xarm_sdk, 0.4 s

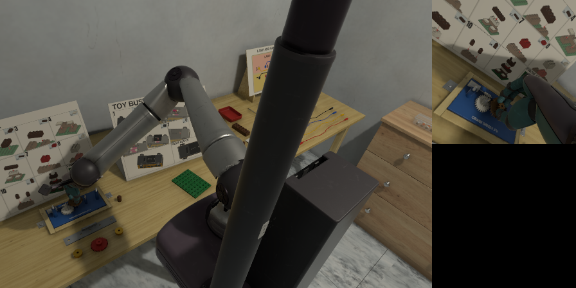R 539 219 821, 0 0 -100, 100 -1 0, 9, tips 15 36 123, 23 60 125, 6 60 124, -10 40 61, -21 40 55. Base. Camera -186 386 1621, 53 -59 -61, -65 -74 14
arm.set_servo_cartesian([538.6, 218.7, 820.6, 179.9, -0.2, 89.6])
arm.set_gripper_position(82)
arm.move_thumb(15.2, 35.7, 123.4)
arm.move_index(23.2, 60.3, 124.9)
arm.move_middle(6.3, 59.7, 124.4)
arm.move_ring(-9.6, 40.3, 60.6)
arm.move_little(-20.8, 40.1, 55.0)
base.move(0.0, 0.0, 0.0)

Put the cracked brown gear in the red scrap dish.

arm.set_servo_cartesian([538.6, 218.5, 832.6, 180.0, -0.2, 89.6])
arm.set_gripper_position(0)
arm.move_thumb(16.3, 50.2, 118.6)
arm.move_index(22.3, 53.5, 123.0)
arm.move_middle(5.8, 53.1, 122.4)
arm.move_ring(-9.5, 41.3, 57.3)
arm.move_little(-21.3, 41.2, 51.7)
base.move(-0.1, 0.0, 0.0)
